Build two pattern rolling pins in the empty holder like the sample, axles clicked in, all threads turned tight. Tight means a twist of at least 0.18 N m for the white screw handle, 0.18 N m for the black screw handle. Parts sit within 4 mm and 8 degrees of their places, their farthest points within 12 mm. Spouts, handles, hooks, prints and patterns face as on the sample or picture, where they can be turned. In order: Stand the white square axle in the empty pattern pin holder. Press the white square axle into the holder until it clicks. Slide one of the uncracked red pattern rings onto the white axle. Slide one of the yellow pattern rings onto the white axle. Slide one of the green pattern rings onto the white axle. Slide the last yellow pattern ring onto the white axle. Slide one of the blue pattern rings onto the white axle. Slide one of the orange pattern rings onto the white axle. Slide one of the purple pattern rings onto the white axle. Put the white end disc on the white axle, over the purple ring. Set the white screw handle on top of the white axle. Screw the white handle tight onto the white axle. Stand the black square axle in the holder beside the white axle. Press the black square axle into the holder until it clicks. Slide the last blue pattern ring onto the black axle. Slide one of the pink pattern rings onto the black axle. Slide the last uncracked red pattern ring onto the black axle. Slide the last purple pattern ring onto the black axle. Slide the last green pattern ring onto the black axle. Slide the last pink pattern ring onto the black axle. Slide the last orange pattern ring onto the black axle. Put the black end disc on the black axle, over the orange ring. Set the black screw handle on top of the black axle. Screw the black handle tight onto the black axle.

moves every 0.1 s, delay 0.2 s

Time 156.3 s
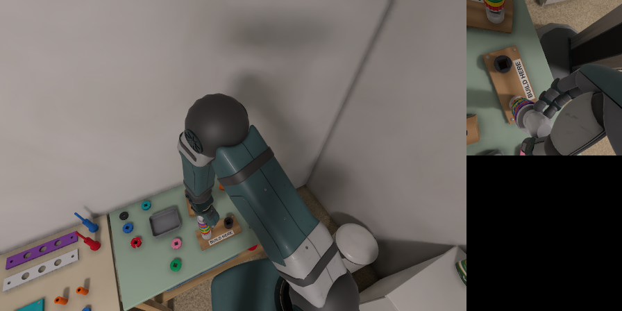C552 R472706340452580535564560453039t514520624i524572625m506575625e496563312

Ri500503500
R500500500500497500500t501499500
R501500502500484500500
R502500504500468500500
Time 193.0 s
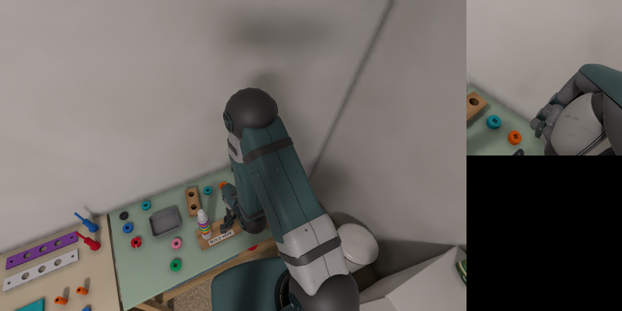C552 R490696354479594526465467588000t521544580i518547624m506543574e509566325

R458459507497493500500
R458458507497493500500
R458458506497494500500
R458458506497494500500i500502501
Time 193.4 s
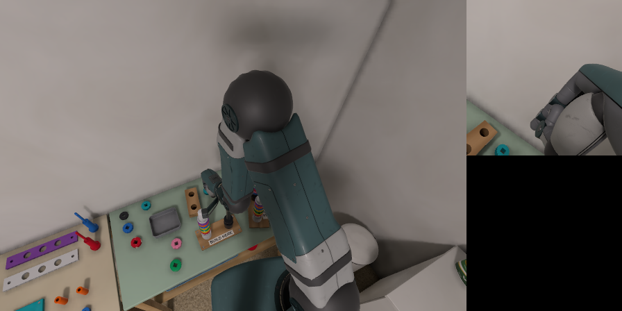C552 R472678357477595520455472585000t521544580i518545624m506543574e512549307

R458459506497495500500
R458459506497495500500
R459460505497495499500
R463464505497496499500
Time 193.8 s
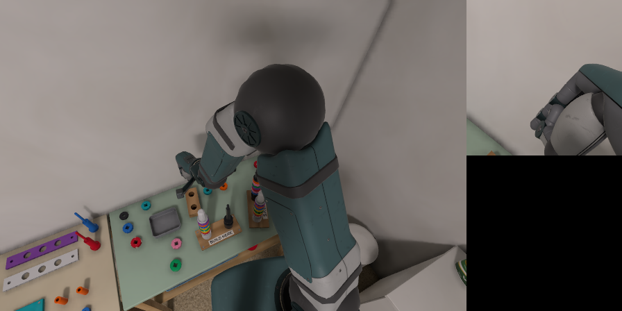C552 R452657360476596513447476581000t521544580i518547624m506543574e515541295

R472474504498497500500
R482483502
R491491500
R497497500500500500500
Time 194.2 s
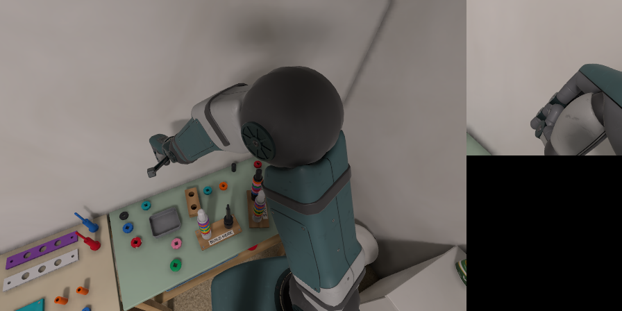C552 R440646361476597509443479580000t521544580i518547624m506543574e516540291

hold
R500501500500500500500
hold
hold
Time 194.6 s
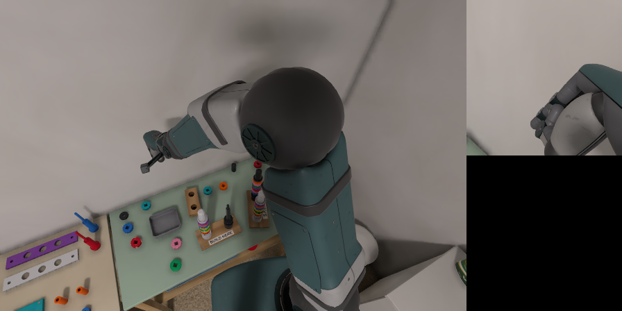C552 R439644362476597508443479579000t521544580i518547624m506543574e516540291

Ri499501500
Rt500501508i499509503
Rt498492529i497528504
Rt496468543i497544503
Rt495449533i499549497
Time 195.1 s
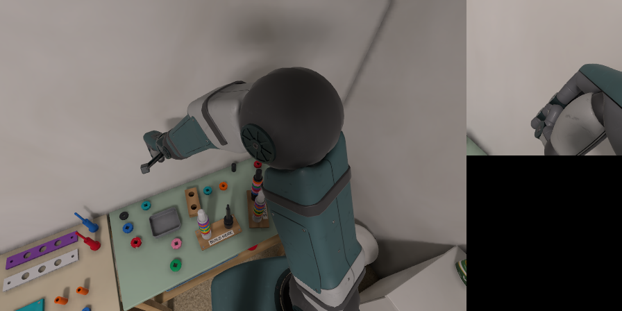C552 R439645362476597508443479579000t520542599i516562628m506543574e516540291

Rt496454515i500536495
Rt499471500
Rt499488498
Rt500495499
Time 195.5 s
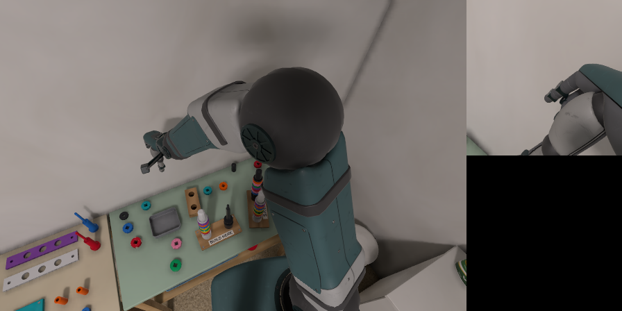C552 R439645362476597508443479579066t515493624i515603625m506543574e516540291

hold
hold
hold
R500502500e501504499
R500505500e501508499
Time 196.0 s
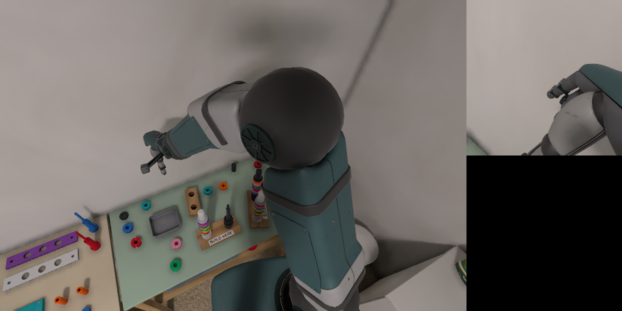C552 R439645362476597508443479579072t515488623i515605624m506543574e516540291

R500509500e501511499
R500513500e500514500
R500518500e500518500
R500521500e500521500
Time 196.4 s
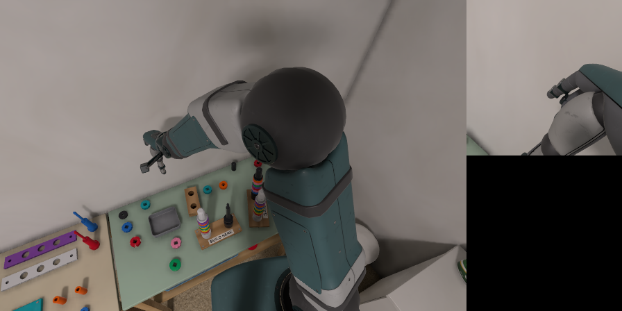C552 R438644362476597508443479579072t515488623i515605624m506543574e516540291

R500524500e499522501
R500525500e498522502
R500524500e498521502
R501521500e499520501
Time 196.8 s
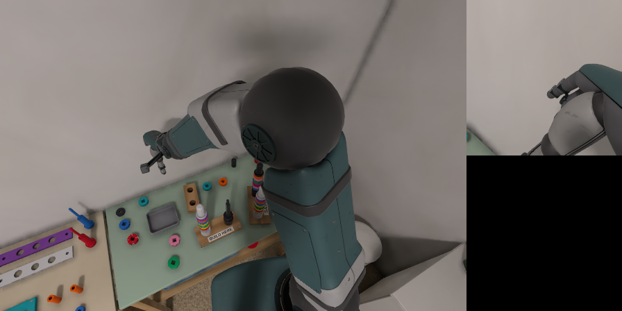C552 R438645362476597508443479579072t515488623i515605624m506543574e515540291

R501518500e501519499
R500518500e501520499
R500520500e500521500
R500521500e500521500
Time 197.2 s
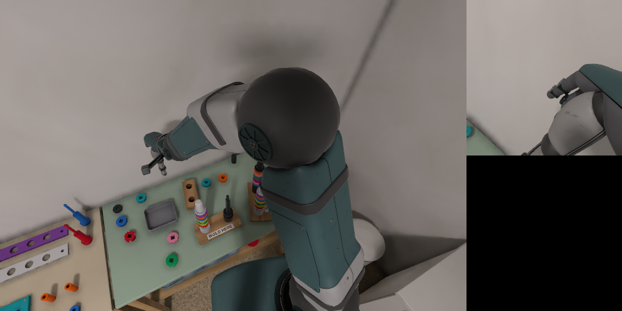C552 R439645362476597508443479579072t515488623i515605624m506543574e515541291

R500520500e500520500
R500519500e500519500
R500518500e500519500
R500519500e501519499
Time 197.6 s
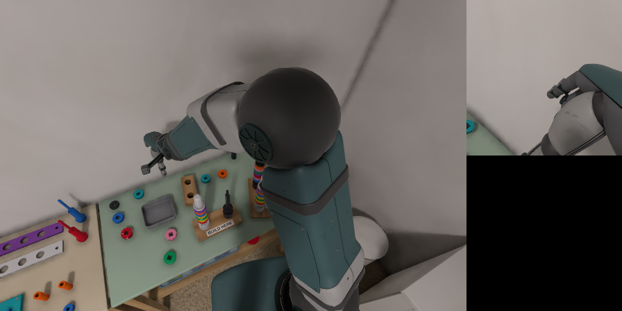C552 R438645362476597508443479579072t515488623i515605624m506543574e515541291

R500520500e500520500
R501520500e500520500
R501519500e500520500
R500520500e500520500
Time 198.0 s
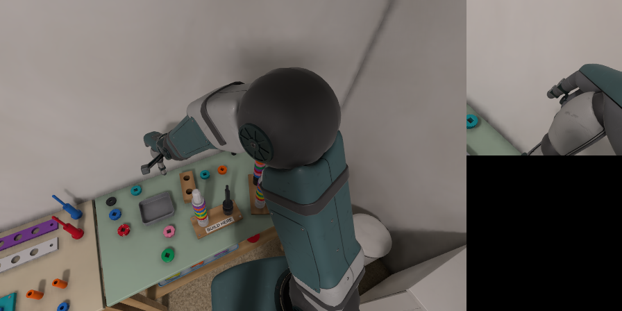C552 R438646362476597508443479579072t515488623i515605624m506543574e515541291

R500520500e500520500
R500520500e500520500
R500519500e500520500
R500519500e500520500
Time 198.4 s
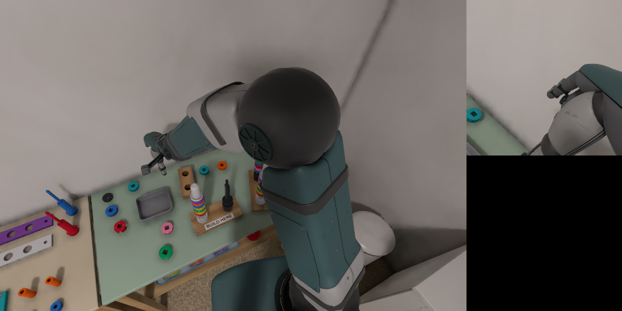C552 R439646362476597508443479579072t515488623i515605624m506543574e515541291

R500519500e500520500
R500520500e500520500
R500520500e500520500
R500520500e500520500
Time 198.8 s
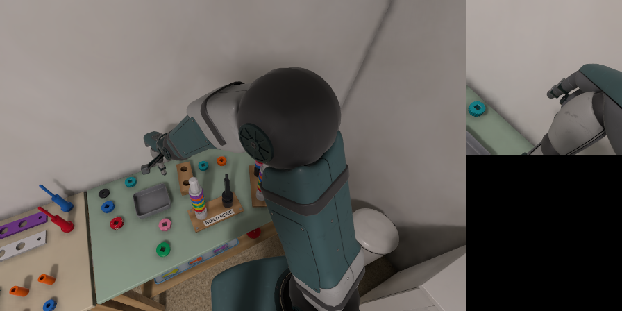C552 R438645362476597508443479579072t515488623i515605624m506543574e515540291

R501520500e500520500
R501520500e500520500
R500520500e500520500
R500518500e501520499
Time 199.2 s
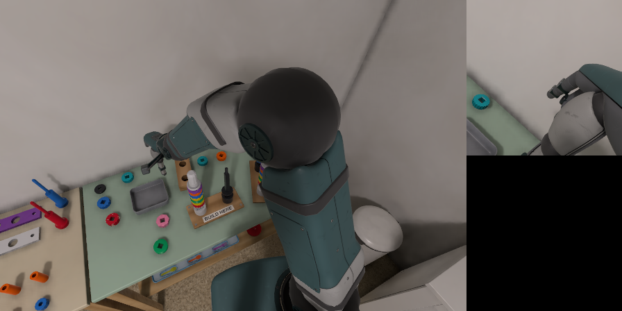C552 R439646362476597508443479579072t515488623i515605624m506543574e515541291

R500515500e503519497
R500511500e503515497
R500507500e501509499
hold
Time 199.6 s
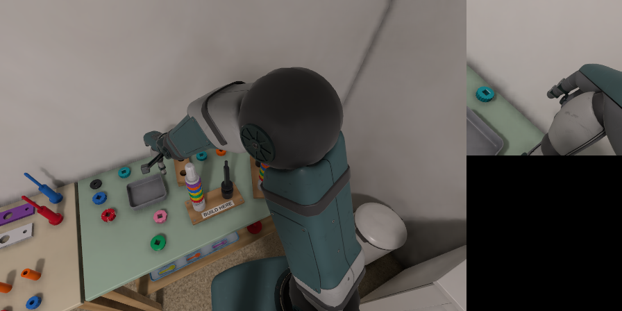C552 R439644362476597508443479579072t515488623i515605624m506543574e516540290

hold
R494504499499499500500t500506501i500496501
R486509497498498499500t500513501i500488501
R473516495497497499500t500513501i500487501
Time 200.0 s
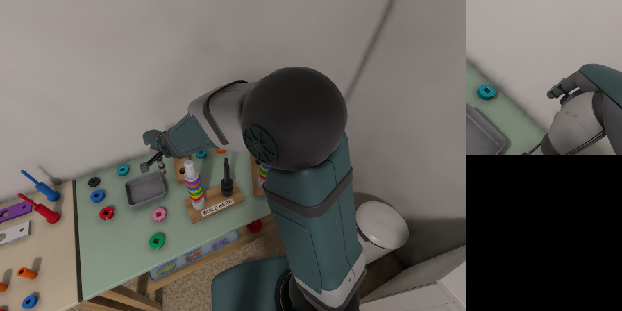C552 R438644362476597508443479579072t515488623i515605624m506543574e515540291

R461521493496496499500t500511501i500490500
R454525491496495499500t500505499i500490500
R450527489496495498500t500504498i500490500
R448528489495495498500t500508499i500496500
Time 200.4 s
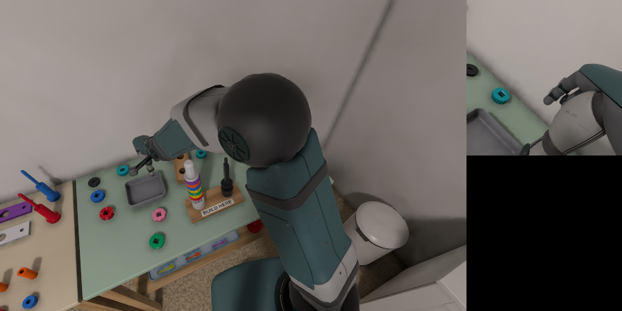C552 R425651359478597502438484577049t515503626i515590626m506543574e504547296

R448528489495495498500t500509500i500496500
R448527489496496498500t500503500i500496500
R448527489496496498500t500503500i500498500
R450526489496497498500t500503500i500497500
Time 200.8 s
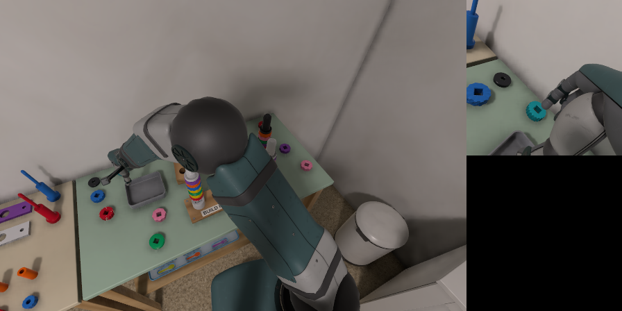C552 R403663354482598493432493573037t515511624i515582626m506543574e488560301

R455524490497497498500t500502500i500501500
R466518493498498499500
R479511495499499500500
R490505497
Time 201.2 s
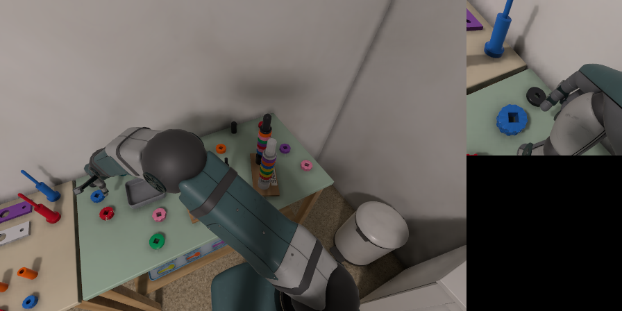C552 R383674349487598487428500570034t515513624i515580626m506543574e476577302

R496501499
R499500500500500500500
hold
hold
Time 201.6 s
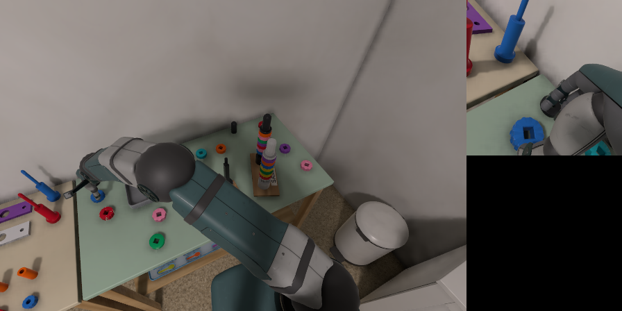C552 R378676348486598486428500569034t515513624i515581626m506543574e474579302

hold
R501507500
R501514500
R501517500
R501516500
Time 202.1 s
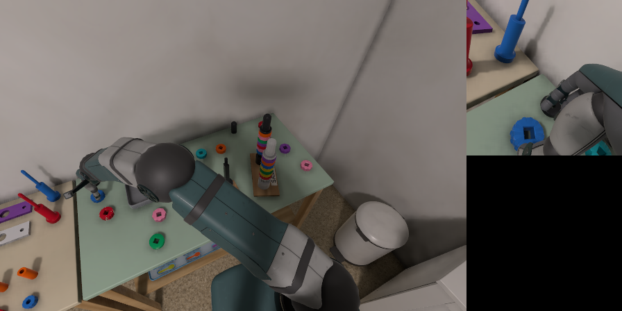C552 R378679348487598486428500569034t515513624i515581626m506543574e474581302

R500510500
R500504500
hold
Rt500504500i500495500
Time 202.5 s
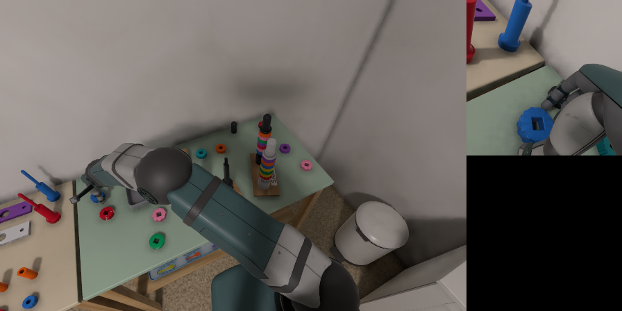C552 R379684348487598486428500569034t515513624i515581626m506543574e473584303

hold
Rt500504500i500495500
Rt500504500i500495500
Rt500504500
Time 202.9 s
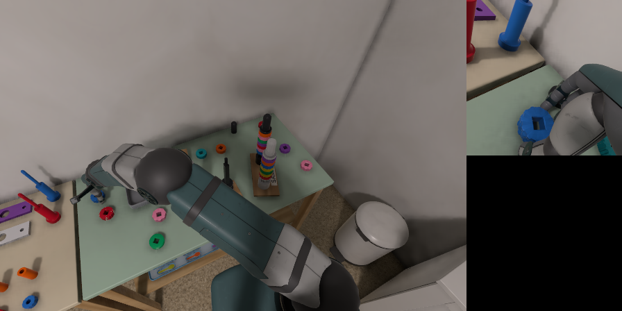C552 R379684348487598486428500569029t515516624i515577626m506543574e473584303

Rt499500500i500498500
Rt500504499i501494499m500500499
Rt500508498i501490498m500500497
Rt501511498i501489498
Rm500500497
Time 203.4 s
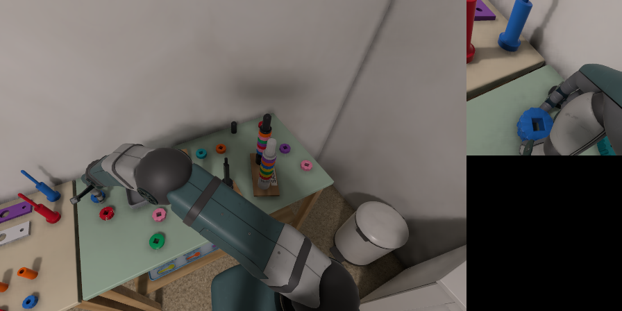C552 R379684348487598486428500569027t515517624i515574626m506543573e473584303

Rt501511499m500500497
Rm500500497
Ri501489498m500500497
R500500500500501501500
R501500500498504503500m500500497
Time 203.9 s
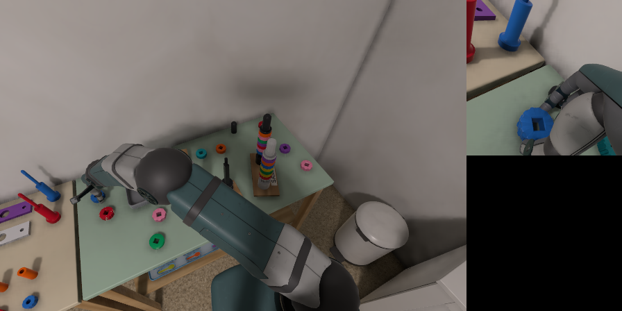C552 R379684348487598486428500569025t515518624i515573625m506544568e473584303

R502500501495508505500
R502501501492515509500m500500497
R503501501490519513500
R504501501491516513500
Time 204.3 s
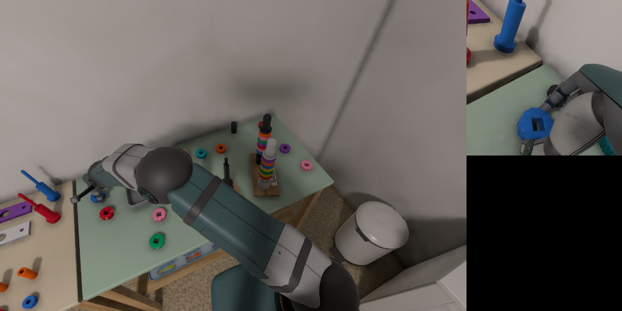C552 R379684348479596483435500576025t515518624i515573625m506544565e473582303

R503501500494511510500m500501499
R501501500497506505500
R500501500499502502500
hold
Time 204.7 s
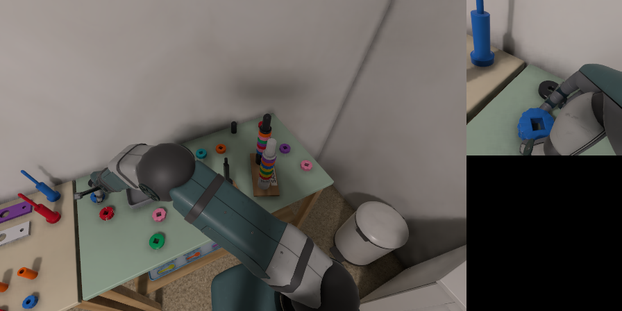C552 R379684348460589478452500588026t515518624i515573625m506544563e474581303

Rt501508499i501492499
Rt500503500i500497500
Rt500499500i500501500
Rt500497500i500503500
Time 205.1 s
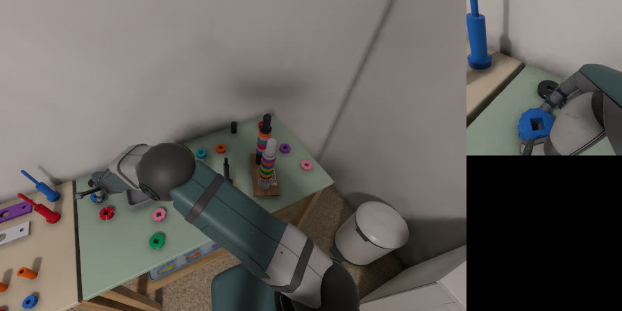C552 R379684349459588478453500588026t515518624i515574625m506545563e474581303

Rt500495500i500505500
hold
Rt500498500m500499504
Rm500499507
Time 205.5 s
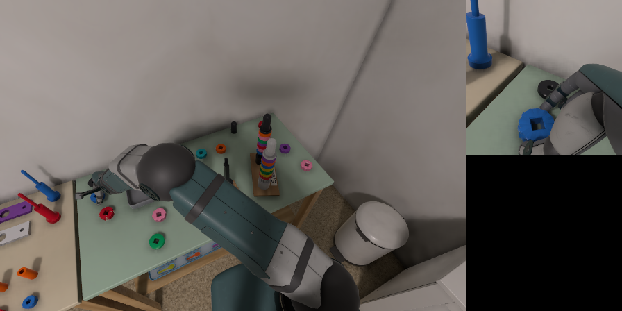C552 R379684348459588478453500588032t515514625i515578626m506545563e474581303

Rt500506500i500495500m500499510
hold
Ri500494500
Rt500501500i500499500
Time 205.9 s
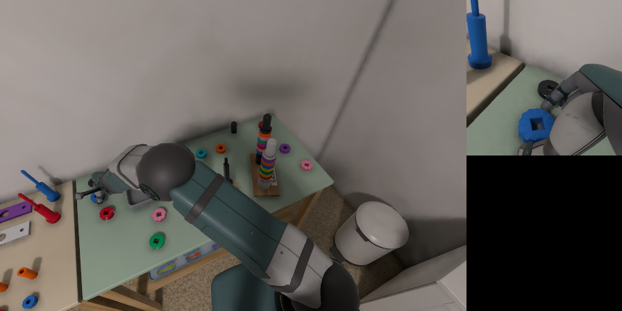C552 R379684348459588478453500588029t515516625i515577626m506543572e474581303

Rt500504499i501495499
Rt500508499i501491499m500500498
R500499500t500511498i501489498m500500497
R500493500m500500497
R501486500t501512498i501489498m500500497
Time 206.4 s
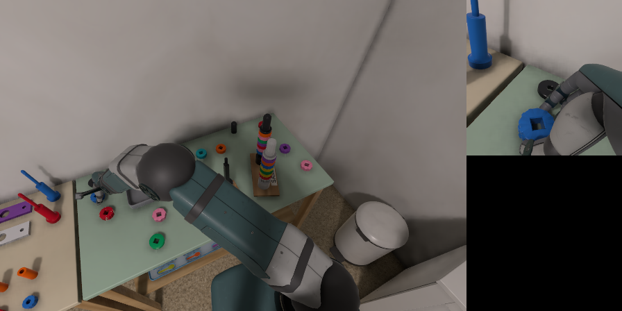C552 R379684348459588478453500588026t515518624i515574626m506543573e474581303

R501486500m500500497
R500490500m500500497
R500501500
R500509500m500500497
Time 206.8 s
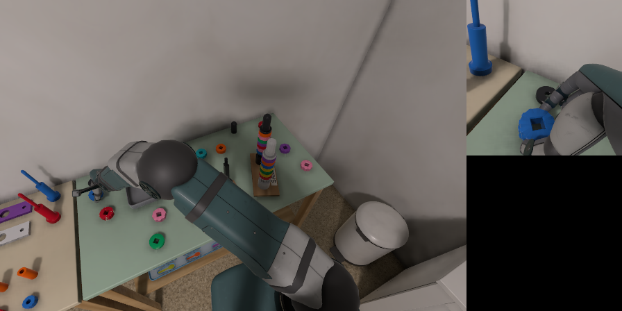C552 R379679349458588478453500588025t515518624i515574625m506543569e476578303

R500508500
Rm500500497
hold
hold
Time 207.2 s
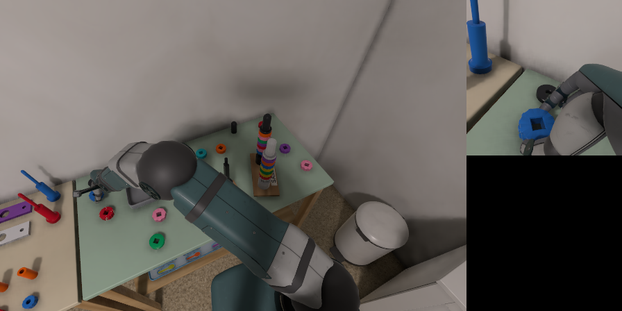C552 R379682348459588478453500588025t515518624i515574625m506543566e475579303

Rm500501499
R500498500
R500494500e500494500
R500490500e500489500
R501486500e500486500
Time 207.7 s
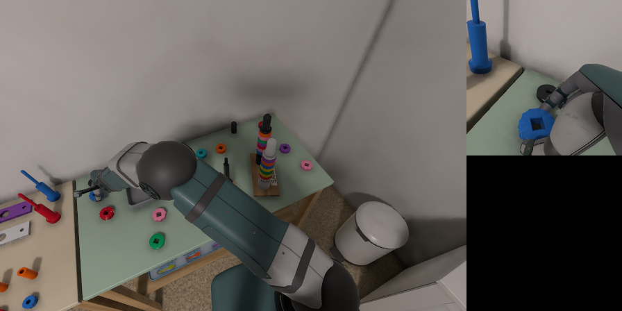C552 R379681348459588478453500588026t515518624i515574625m506544564e475578303

R501483500e500483500
R500478500e500479500
R500475500e501477500
R500475500e501477499
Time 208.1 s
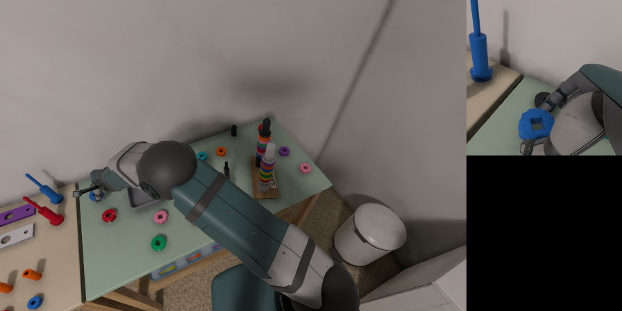C552 R379681348459588478453500588026t515518624i515574625m506544563e475578303

R500477500e501478500
R500480500e500480500
R500481500e500480500
R501480500e500479500
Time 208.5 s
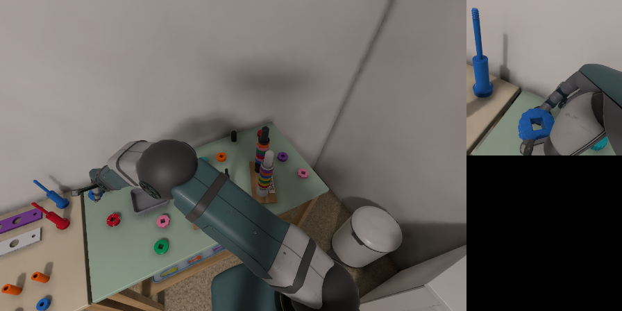C552 R379680349459588478453500588026t515518624i515574625m506544563e475577303

R501478500e500479500
R500480500e500480500
R500480500e500480500
R500480500e500480500
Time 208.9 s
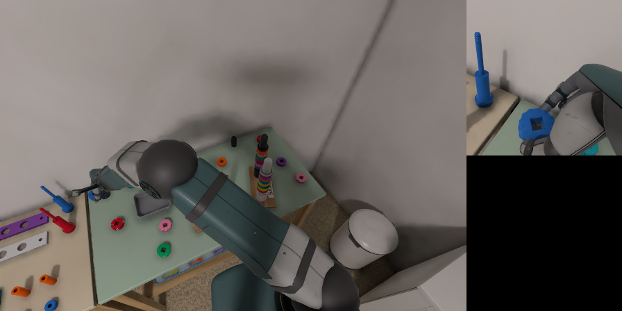C552 R379680349459588478453500588026t515518624i515574625m506544563e475577303

R500481500e500481500
R500481500e500481500
R500481500e500481500
R500481500t502511499m500501499e500481500
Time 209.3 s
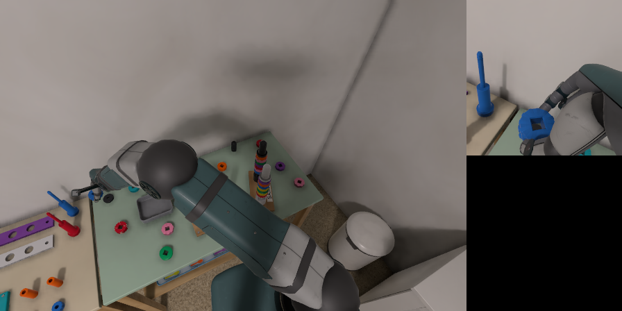C552 R379680349459588478453500588026t515518624i515574625m506544563e475577303

R501479500e500480500
R501480500e500480500
R500481500e500481500
R500480500e500481500
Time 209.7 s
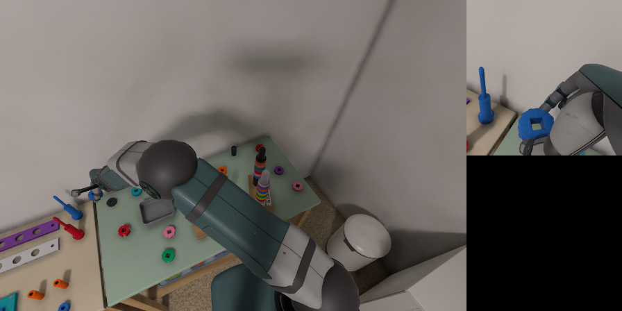C552 R379680349459588478453500588026t516518625i515573625m506545563e476577303

R500481500e500481500
R500481500e500481500
R500480500e500480500
R500480500e500480500
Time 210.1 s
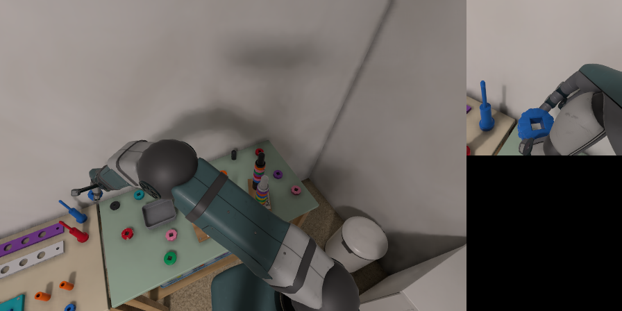C552 R379680349459588478453500588026t516518625i515573625m506545563e475577303

R501480500e500480500
R501480500e500480500
R500480500e500480500
R500480500e500480500
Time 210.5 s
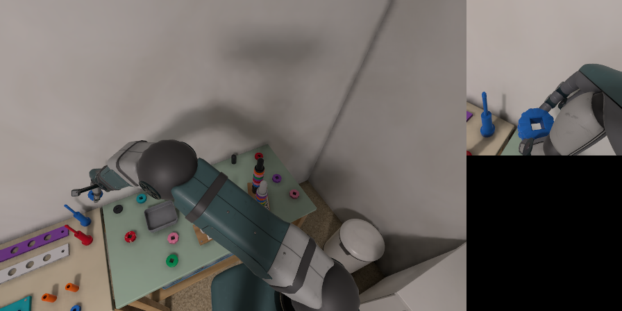C552 R379680349459588478453500588026t516518625i515573625m506545563e476578303

R500480500e500480500
R500482500e499481500
R500486500e498484501
R500490500e499488501
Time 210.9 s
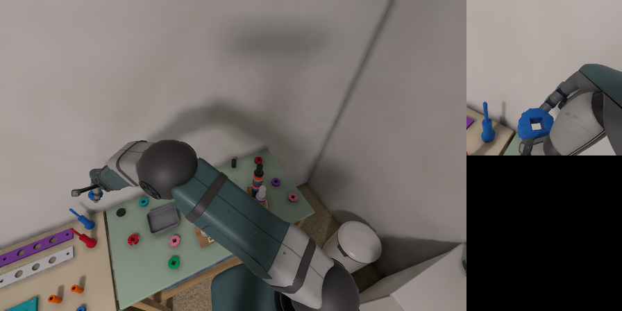C552 R379680349459588478453500588026t516518625i515573625m506545563e475577303

R501494500
hold
hold
hold
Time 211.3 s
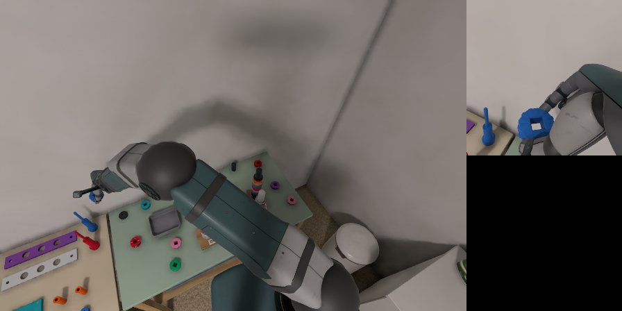C552 R379682349459588478453500588026t516518625i515573625m506545563e475579303

Rt500511498
hold
R502499500
R508500501500501500500
R518501502499502500500
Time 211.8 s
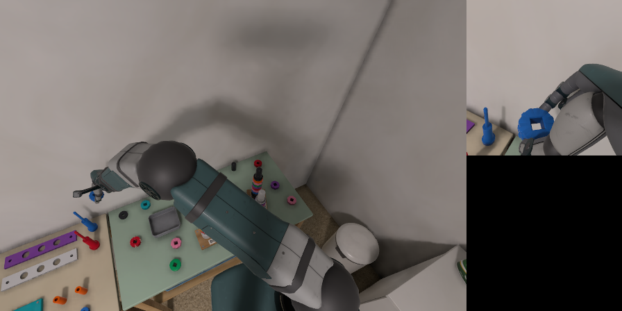C552 R379682349459588478453500588026t516518625i515573625m506545563e475579303

R532502504500504500500
R544503505500504500500
R551504506500505500500
R555505506500506500500
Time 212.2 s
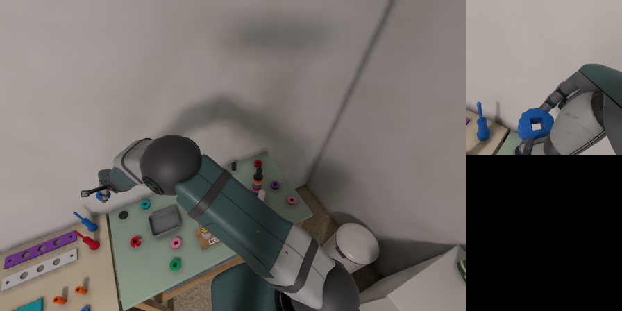C552 R390683350458588480456500590026t516518625i515573625m506545563e480573304

R556505507499507500500
R556505507499507499500
R556505507500507499500
R555505507500508500500
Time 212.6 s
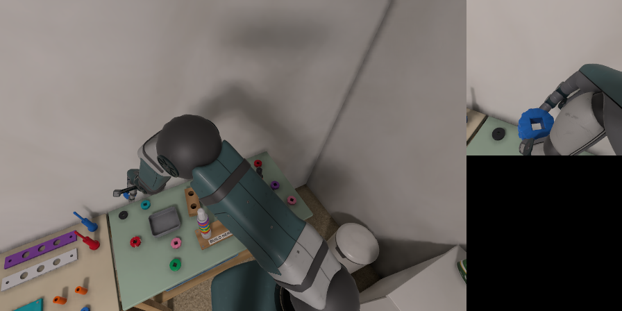C552 R413685353455588484466500594026t516518625i515573625m506545563e488565307

R556505507500509500500
R556505507500509499500
R556506506500509499500
R556507505500510499500
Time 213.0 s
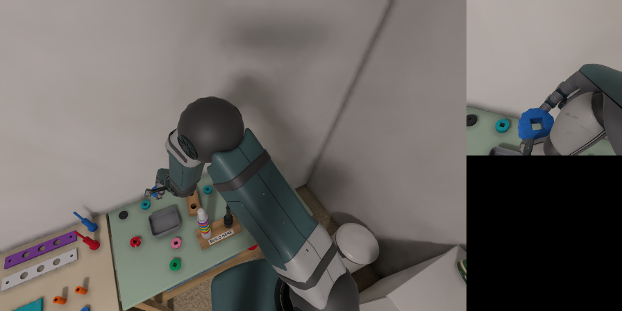C552 R438687356454588489478500597026t516518625i515573625m506545563e497561311

R556507502500510500500
R556508499500510500500
R556510496500511499500
R556511494500511499500
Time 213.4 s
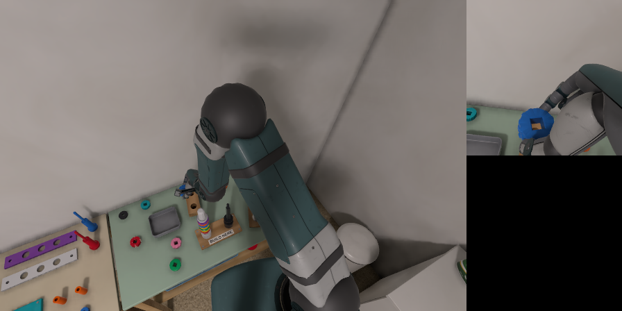C552 R462690357453588496492500600026t516518624i515573625m506545563e505559316

R555511492500511500500
R551513491500511500500
R542517492500509499500
R530519495500507499500
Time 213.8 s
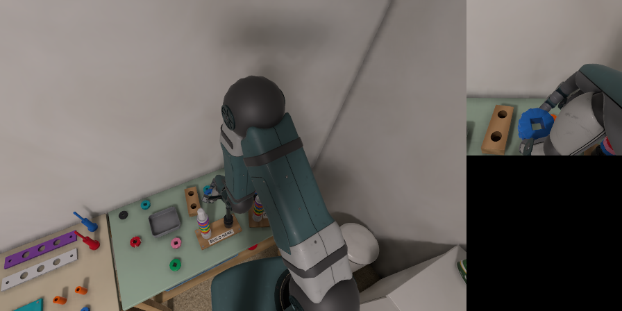C552 R485695355453588504509500600026t516518624i515573625m506545563e512563324

R516518498
R506514500
hold
R501501500
